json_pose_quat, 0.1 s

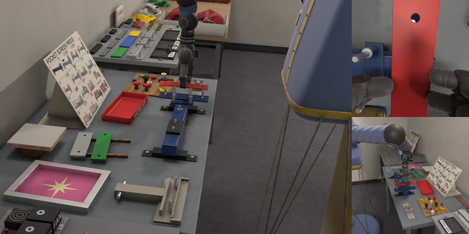R 523 -358 117, 0 1 -100, -2 -100 -1, 41, tips 0 -32 159, 15 31 161, -15 32 161. Base. Camera 395 1434 801, 8 -90 -42, -99 -11 5
{"arm": {"position": [0.523, -0.358, 0.117], "rotation": [0.005, -1.000, 0.008, 0.000], "gripper": 0.041, "thumb": [0.000, -0.032, 0.159], "index": [0.015, 0.031, 0.161], "middle": [-0.015, 0.032, 0.161]}, "base": [0.000, 0.000, 0.000]}

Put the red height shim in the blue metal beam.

{"arm": {"position": [0.523, -0.358, 0.114], "gripper": 0.026, "thumb": [0.000, -0.009, 0.146], "index": [0.015, 0.013, 0.153], "middle": [-0.015, 0.013, 0.153]}}
